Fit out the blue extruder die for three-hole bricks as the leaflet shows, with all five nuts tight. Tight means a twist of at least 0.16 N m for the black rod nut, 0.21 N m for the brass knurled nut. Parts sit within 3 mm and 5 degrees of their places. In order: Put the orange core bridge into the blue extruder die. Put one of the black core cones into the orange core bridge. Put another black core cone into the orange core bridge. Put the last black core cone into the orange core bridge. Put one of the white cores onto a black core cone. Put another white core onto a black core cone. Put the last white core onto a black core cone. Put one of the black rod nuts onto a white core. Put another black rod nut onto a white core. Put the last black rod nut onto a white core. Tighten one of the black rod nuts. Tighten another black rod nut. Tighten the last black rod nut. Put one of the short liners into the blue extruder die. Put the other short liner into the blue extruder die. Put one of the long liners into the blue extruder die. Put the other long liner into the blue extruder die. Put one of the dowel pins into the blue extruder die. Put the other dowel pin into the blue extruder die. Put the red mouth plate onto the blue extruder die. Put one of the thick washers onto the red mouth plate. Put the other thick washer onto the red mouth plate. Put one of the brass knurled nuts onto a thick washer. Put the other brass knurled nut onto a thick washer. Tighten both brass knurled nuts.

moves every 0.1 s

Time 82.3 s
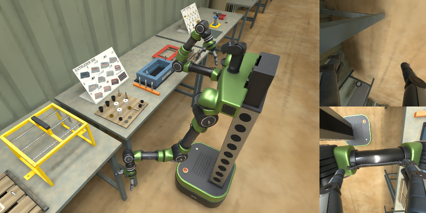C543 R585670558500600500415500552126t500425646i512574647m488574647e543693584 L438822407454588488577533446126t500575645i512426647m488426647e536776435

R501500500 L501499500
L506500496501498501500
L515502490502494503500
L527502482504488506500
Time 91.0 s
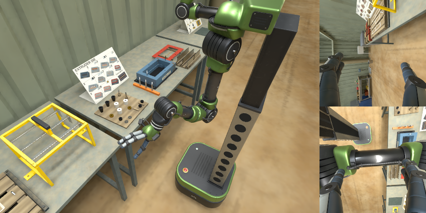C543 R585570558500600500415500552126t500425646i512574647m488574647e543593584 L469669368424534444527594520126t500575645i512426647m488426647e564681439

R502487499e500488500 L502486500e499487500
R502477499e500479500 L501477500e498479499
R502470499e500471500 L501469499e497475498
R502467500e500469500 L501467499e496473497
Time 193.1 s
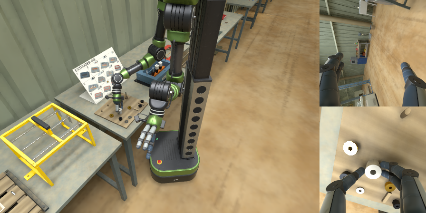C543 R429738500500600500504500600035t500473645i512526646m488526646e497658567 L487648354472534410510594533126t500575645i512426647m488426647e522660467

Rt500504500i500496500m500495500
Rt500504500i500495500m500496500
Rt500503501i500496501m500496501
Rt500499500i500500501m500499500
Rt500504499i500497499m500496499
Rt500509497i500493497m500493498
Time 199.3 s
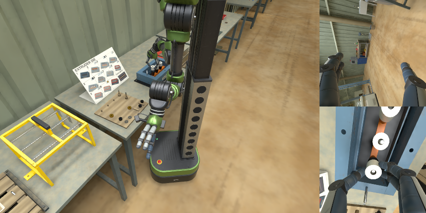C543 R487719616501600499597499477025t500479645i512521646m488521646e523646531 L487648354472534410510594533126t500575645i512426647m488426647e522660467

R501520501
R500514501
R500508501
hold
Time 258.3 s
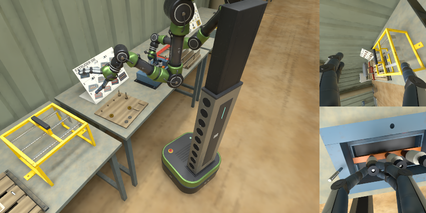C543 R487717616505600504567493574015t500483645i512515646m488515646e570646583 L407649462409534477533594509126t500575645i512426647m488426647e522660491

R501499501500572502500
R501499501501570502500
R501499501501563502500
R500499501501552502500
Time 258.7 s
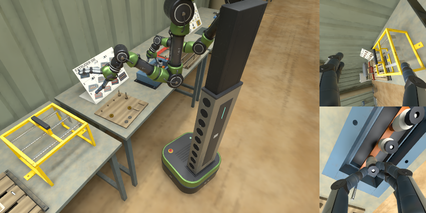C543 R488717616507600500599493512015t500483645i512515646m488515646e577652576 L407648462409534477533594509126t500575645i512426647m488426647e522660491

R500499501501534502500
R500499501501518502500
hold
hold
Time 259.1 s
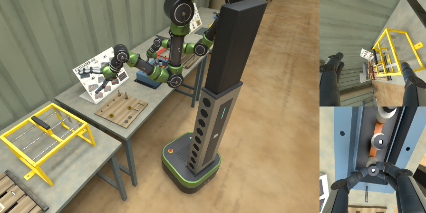C543 R487717616505600498596495474015t500483645i512515646m488515646e579652574 L407648462409534477533594509126t500575645i512426647m488426647e522660491

hold
hold
R502499500500498500500t500506498i500496499m500497499
R502499500500495500500t500499500i500499500m500499500
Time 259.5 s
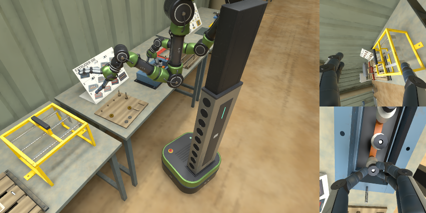C543 R487717616505600499596495474015t500483645i512515646m488515646e579652574 L407648462409534477533594509126t500575645i512426647m488426647e522660491

R502499499500484500500t500498500i500501500m500502500
R502499499500471500500t500498500i500503500m500503500
R502499499500454500500t500499500
R502499499500441500500
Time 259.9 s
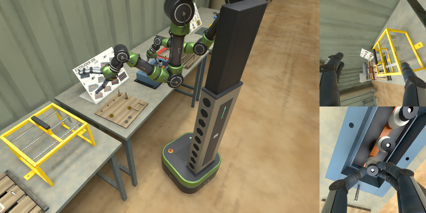C543 R488717616506600501599494511022t500479645i512518646m488518646e578652576 L407648462409534477533594509126t500575645i512426647m488426647e522660491

R501499499499433500500
R501499499499430501500t500501499
R501498499499429501500t500501499
R501498499499428501500
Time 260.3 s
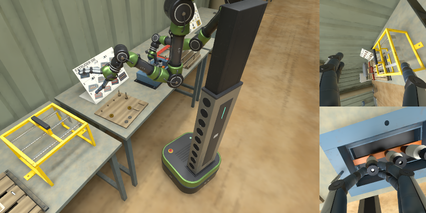C543 R488717616504600506561493579022t500479645i512518646m488518646e571647582 L407648462409534477533594509126t500575645i512426647m488426647e522660491

R501498499499428500500
R502498500498429500500
R502498499499429499500t500501500
R503498499499429499500t500500501i500501500m500501500
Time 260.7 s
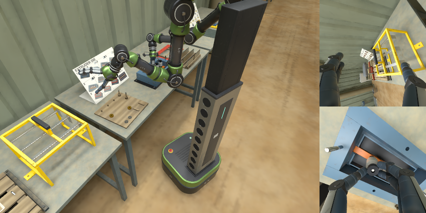C543 R488717616499600506482494598022t500479644i512518646m488518646e559638588 L407648462409534477533594509126t500575645i512426647m488426647e522660491

R503498499499429499500
R503498500499429499500m500501500
R503498500500429499500i500501500m500501500
R503498500500428499500t500499500m500502500
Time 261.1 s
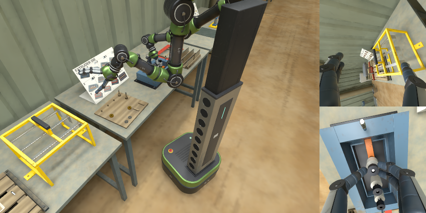C543 R488717616495600503416494553023t500479645i512519646m488519646e549628589 L407649462409534477533594509126t500575645i512426647m488426647e522660491

R503498500501428499500
R502498501501428500500i500501500
R502499501501429500500
R502499501501429500500
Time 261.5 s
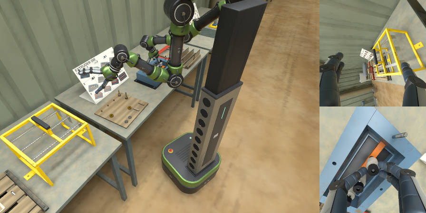C543 R488717616494600497404494474025t500478645i512520646m488521646e550632583 L407648462409534477533594509126t500575645i512426647m488426647e522660491

R501499501501429500500
R501499501501428500500
R501499501502428500500
R501499501502428500500
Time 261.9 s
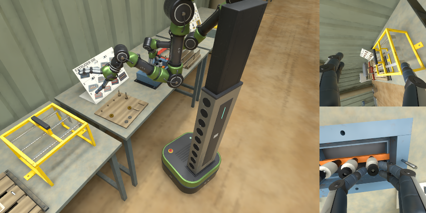C543 R488717616497600494446493416025t500478645i512520646m488521646e559642576 L407648462409534477533594509126t500575645i512426647m488426647e522660491

R501499500501428501500
R501499500501428501500
R501499500501429502500
R500499500501430502500
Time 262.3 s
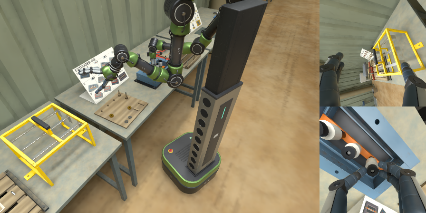C543 R488717616503600494526493404025t500478645i512520646m488521646e571650573 L407648462409534477533594509126t500575645i512426647m488426647e522660491

R500499500501437502500
R499498500501448502500
R500499501500466502500
hold
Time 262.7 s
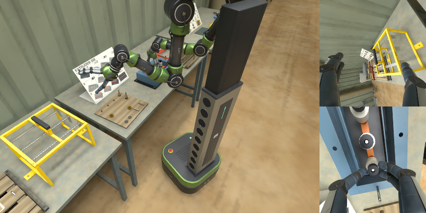C543 R487717616505600497578494438025t500478645i512520646m488521646e577652572 L407648462409534477533594509126t500575645i512426647m488426647e522660491

hold
hold
hold
hold
R501499500500501500500t500505500i500496500m500496500
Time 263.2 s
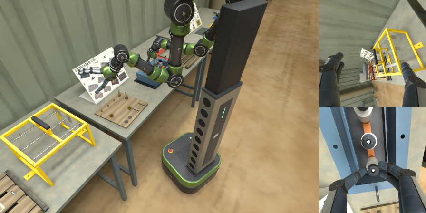C543 R487717616504600497581495442025t500478645i512520646m488521646e578652573 L407648462409534477533594509126t500575645i512426647m488426647e522660491

R501499499500503500500
R501499499500504500500
R502499499500506500500t500499500i500496501m500496501
R502499500500517500500i500501501
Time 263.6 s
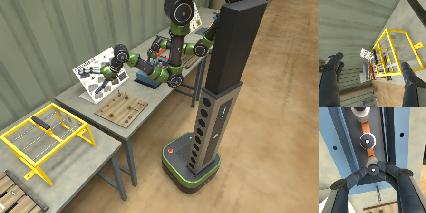C543 R487717616504600496578495437020t500480646i512517647m488517647e578652572 L407648462409534477533594509126t500575645i512426647m488426647e522660491

R503500500500532500500i500501500m500499500
R502500500500548500500t500507498i500497498m500498498
R502500500500560500500t500512496i500493497m500494497
R501499501501567500500t500515495i500490497m500491497
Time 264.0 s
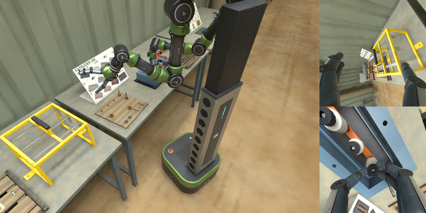C543 R488717616502600494533493406016t500482645i512516646m488515646e574651572 L407648462409534477533594509126t500575645i512426647m488426647e522660491

R502498501501570500500i500491497m500491497
R502498500501571500500
R503498500501571499500m500492497
R502498499501571499500
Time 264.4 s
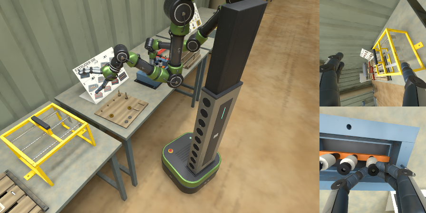C543 R488717617497600494463494407015t500483645i512515646m488515646e563645575 L407649462409534477533594509126t500575645i512426647m488426647e522660491

R502498499501571499500
R502498499500570499500
R503498499500570499500
R503498498499570499500
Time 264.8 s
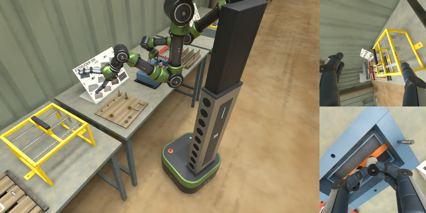C543 R488718616494600499404494474015t500483645i512515646m488515646e552634581 L407648462409534477533594509126t500575645i512426647m488426647e522660491

R502498498499571499500
R502498498499571499500
R502498498500571499500
R502498498500571500500
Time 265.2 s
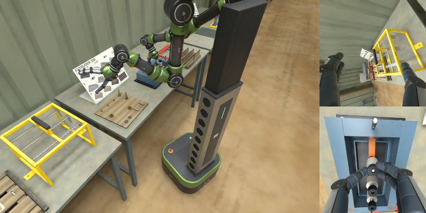C543 R488718616496600504415494553015t500483645i512515646m488515646e547627588 L407648462409534477533594509126t500575645i512426647m488426647e522660491

R501498499500571500500
R501498499499571501500
R501498499499570501500
R501498499499570501500
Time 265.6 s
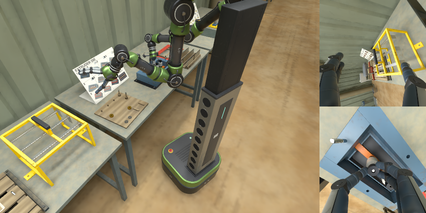C543 R488718616499600506481494598015t500483645i512515646m488515646e555634589 L407648462409534477533594509126t500575645i512426647m488426647e522660491

R501498499499571500500
R501498499499571501500
R501498500499571501500
R501499500500571501500
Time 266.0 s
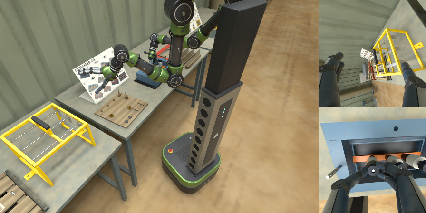C543 R487718616504600505559494580015t500483645i512515646m488515646e567644584 L407648462409534477533594509126t500575645i512426647m488426647e522660491

R501499500500571501500
R501499500500571501500
R502499501500569501500
R502498501501562501500
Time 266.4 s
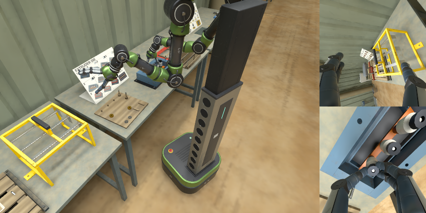C543 R487718616506600500598494521015t500483645i512515646m488515646e576651577 L407648462409534477533594509126t500575645i512426647m488426647e522660491

R501498501501552501500
R501498500501534501500
hold
hold
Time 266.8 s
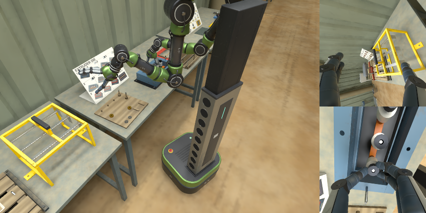C543 R487718616505600498596495474015t500483645i512515646m488515646e579652574 L407648462409534477533594509126t500575645i512426647m488426647e522660491

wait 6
R502497500
hold
hold
R502497500500499500500t500509497i500493498m500495499
R502497499500495500500t500503499i500498499m500498499
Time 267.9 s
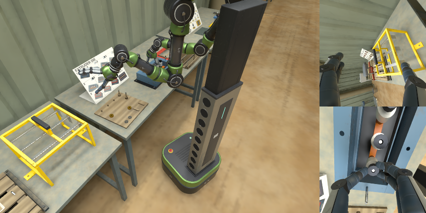C543 R487718616505600498596495474015t500483645i512515646m488515646e579652574 L407649462409534477533594509126t500575645i512426647m488426647e522660491

R502497499500484500500t500499500i500501500m500501500
R502498499500471500500t500498500i500502500m500502500
R502499499500454500500t500498500i500503500m500503500
R502500499500441500500
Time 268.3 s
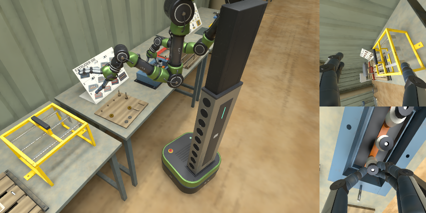C543 R487717616506600500600494495020t500480646i512517646m488516646e578652576 L407648462409534477533594509126t500575645i512426647m488426647e522660491

R501500499499433501500
R501499499499430501500
R501498499499429501500
R502498499499428501500
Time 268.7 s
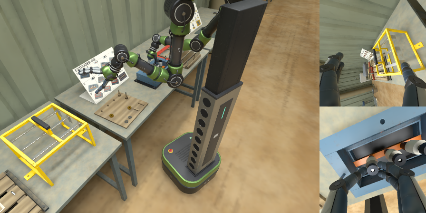C543 R488717616504600505569494573022t500479646i512519646m488518646e571647582 L407648462409534477533594509126t500575645i512426647m488426647e522660491

R502498499499428500500
R502498499499429500500
R502498499499429499500i500501500m500502500
R503498499499429499500t500499500
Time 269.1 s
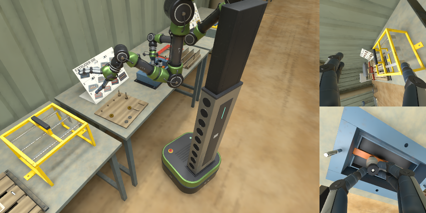C543 R488717616499600506492494600023t500479645i512519646m488519646e559638588 L407648462409534477533594509126t500575645i512426647m488426647e522660491

R503498499499429499500i500501500
R503498500499429499500
R503498500500429499500i500501500
R503498500500428499500
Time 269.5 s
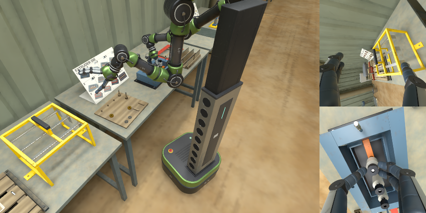C543 R488717616495600504428494570025t500478646i512520646m488520646e549628589 L407649462409534477533594509126t500575645i512426647m488426647e522660491

R503498500501428499500m500501500
R503499500501428499500
R502499500501429500500
R502499501501429500500
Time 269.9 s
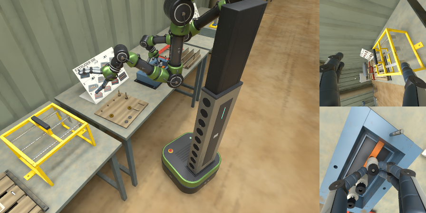C543 R488717616494600498402494484025t500478646i512521646m488521646e549631583 L407649462409534477533594509126t500575645i512426647m488426647e522660491

R501499501501429500500
R501499501501428500500
R501499501502428500500
R501499501502428501500
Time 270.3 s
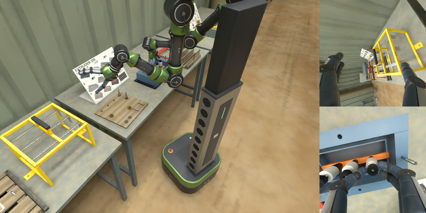C543 R488717616498600494446494416025t500478646i512521646m488521646e559642576 L407648462409534477533594509126t500575645i512426647m488426647e522660491

R501499500501428501500
R501499500501428501500
R501499500501429501500
R500499500501430502500
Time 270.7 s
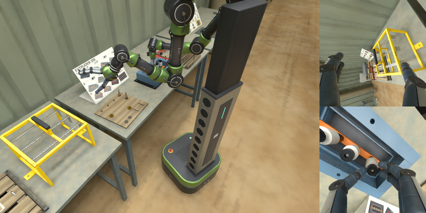C543 R488717616503600494526493404026t500478646i512521646m488521646e571650572 L407648462409534477533594509126t500575645i512426647m488426647e522660491

R500499500501437502500
R499499501500447502500
R500499501500466502500
hold
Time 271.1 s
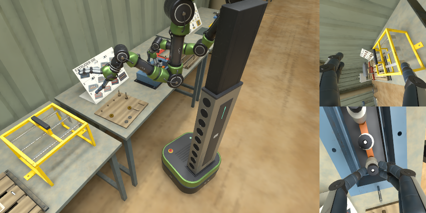C543 R487717616505600497578494438026t500478646i512521646m488521646e577652573 L407648462409534477533594509126t500575645i512426647m488426647e522660491

R501499500500494501500
hold
hold
hold
R502500500500502500500t500505500i500496500m500496500
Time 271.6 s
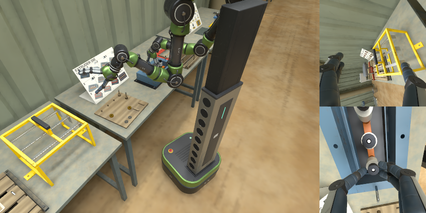C543 R487717616504600497581495442026t500478646i512521646m488521646e578652573 L407648462409534477533594509126t500575645i512426647m488426647e522660491

R502500500500503500500
R502500499500504500500t500505500i500496500m500496500
R502499499500506500500t500500499i500496500m500496500
R502499499500518500500i500501500m500496500
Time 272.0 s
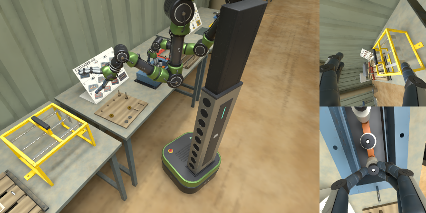C543 R487717616504600497579495439019t500481646i512517647m488517646e578652572 L407648462409534477533594509126t500575645i512426647m488426647e522660491

R503500500500532500500t500504499i500499500m500499500
R502500500500548500500t500510497i500496498m500497498
R502500500500559500500t500515495i500492497m500493497
R502499501501567500500t500514495i500491497m500492497
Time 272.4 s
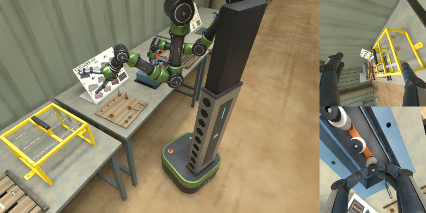C543 R488717616503600494542493410016t500483645i512516646m488516646e574651572 L407648462409534477533594509126t500575645i512426647m488426647e522660491

R502498500501570500500
R502498500501571500500t500511496m500492497
R502498499501571499500
R502498499501571499500
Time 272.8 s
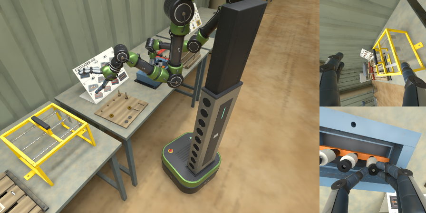C543 R488717617498600494473494404015t500483645i512516646m488515646e563645575 L407648462409534477533594509126t500575645i512426647m488426647e522660491

R502498498500571499500
R503498498500571499500
R503498498499571499500
R502498498499571499500
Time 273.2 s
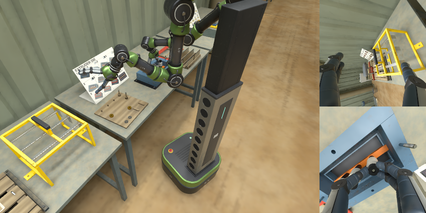C543 R488718616494600499407494464015t500483645i512515646m488515646e552635581 L407648462409534477533594509126t500575645i512426647m488426647e522660491

R502498498499571499500
R502498498499571499500
R502498498499571500500
R501498498499571500500
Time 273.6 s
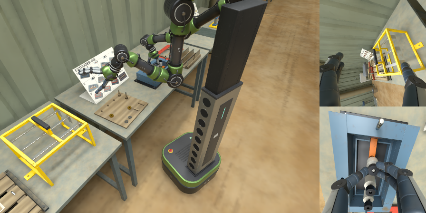C543 R488718616495600503411494544015t500483645i512515646m488515646e547627588 L407648462409534477533594509126t500575645i512426647m488426647e522660491

R501498498499570500500
R501498499499570500500
R501498499499570500500
R501498499499571500500
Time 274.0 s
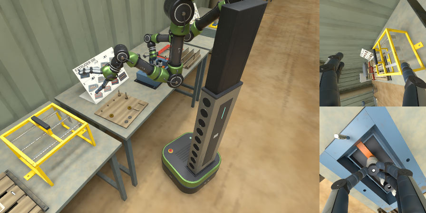C543 R488718616499600506471494596015t500483645i512515646m488515646e555634589 L407648462409534477533594509126t500575645i512426647m488426647e522660491

R501499500499571501500
R501499500500571501500
R501499500500571501500
R501499500500571501500
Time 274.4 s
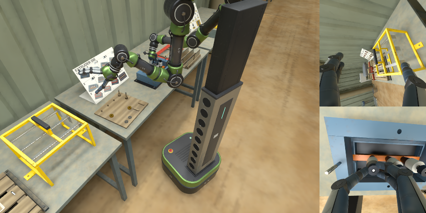C543 R487718616504600505551494586015t500483645i512515646m488515646e567644584 L407648462409534477533594509126t500575645i512426647m488426647e522660491

R501499501500571501500
R502499501500571501500
R502499501501569501500
R502499501501562501500
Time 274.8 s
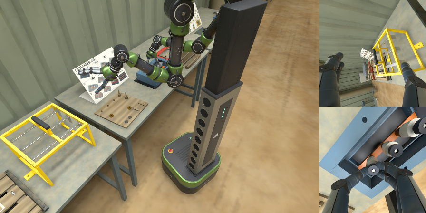C543 R487718616506600500597494521015t500483645i512515646m488515646e576651577 L407649462409534477533594509126t500575645i512426647m488426647e522660491

R501499501501552501500
R501499501501534501500
hold
Ri500491496
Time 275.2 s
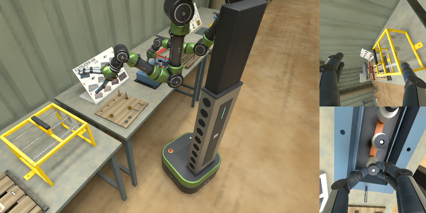C543 R487718616505600498597495475015t500483645i512515646m488515646e578652574 L407648462409534477533594509126t500575645i512426647m488426647e522660491

hold
hold
R502498500501500500500
hold
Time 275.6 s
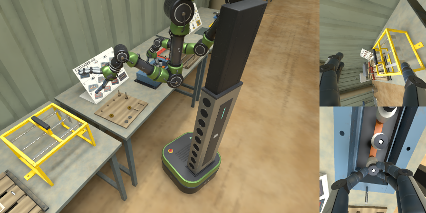C543 R487718616505600498596495474015t500483645i512515646m488515646e578652574 L407649462409534477533594509126t500575645i512426647m488426647e522660491

hold
hold
R502498500500499500500t500506498i500495498m500497499
R502498500500496500500t500499500i500499500m500499500
R502499499500484500500t500499500i500501500m500502500
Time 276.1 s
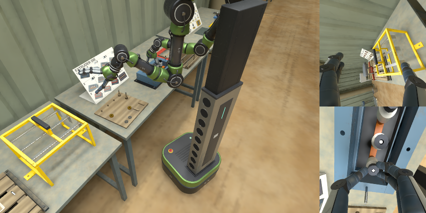C543 R487717616505600499597495477017t500482645i512516646m488515646e579652574 L407648462409534477533594509126t500575645i512426647m488426647e522660491

R502499499500471500500t500498500i500503500m500503500
R502499499500454500500
R502499499499441500500
R502499499499433500500
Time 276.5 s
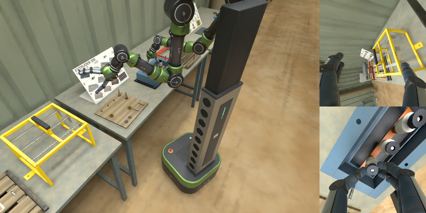C543 R488718616506600502595493529022t500479645i512518646m488518646e577651577 L407648462409534477533594509126t500575645i512426647m488426647e522660491

R501499499499430501500t500501499
R501498499499429501500
R501498499499428501500t500501499
R502498499499428500500
